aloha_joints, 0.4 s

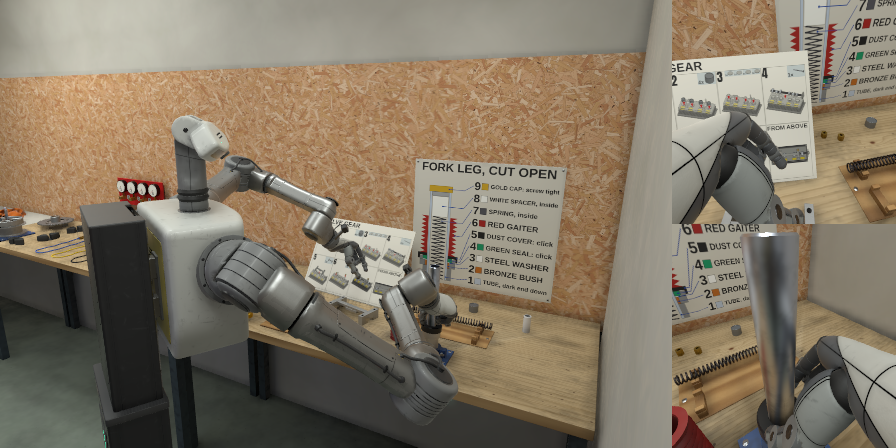R joints 42 38 -51 108 22 -67 102, 696 -75 116, 16 54 -83, 94 -34 -5, 22, tips 14 24 134, 17 78 135, 7 47 80, -11 43 72. L joints 84 71 -92 110 -135 53 -55, 663 240 173, 29 -41 -87, -82 -58 1, 31, tips 13 -18 134, 17 -83 135, 6 -47 80, -11 -44 71. Torso joints 693. Base. Camera -209 -1008 741, 51 82 -26, 85 -53 0
[1.462, 1.240, -1.601, 1.924, -2.356, 0.917, -0.960, 0.30, 0.013, -0.018, 0.134, 0.017, -0.083, 0.135, 0.006, -0.047, 0.080, -0.011, -0.044, 0.071, 0.728, 0.656, -0.898, 1.888, 0.380, -1.176, 1.772, 0.21, 0.014, 0.024, 0.134, 0.017, 0.078, 0.135, 0.007, 0.047, 0.080, -0.011, 0.043, 0.072, 0.693, 0.000, 0.000, 0.000]

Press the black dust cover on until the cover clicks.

[1.462, 1.236, -1.602, 1.914, -2.351, 0.913, -0.965, 0.30, 0.013, -0.018, 0.134, 0.017, -0.083, 0.135, 0.006, -0.047, 0.080, -0.011, -0.043, 0.071, 0.711, 0.644, -0.906, 1.861, 0.365, -1.151, 1.767, 0.22, 0.014, 0.024, 0.134, 0.016, 0.077, 0.135, 0.006, 0.047, 0.080, -0.011, 0.043, 0.072, 0.692, 0.000, 0.000, 0.000]
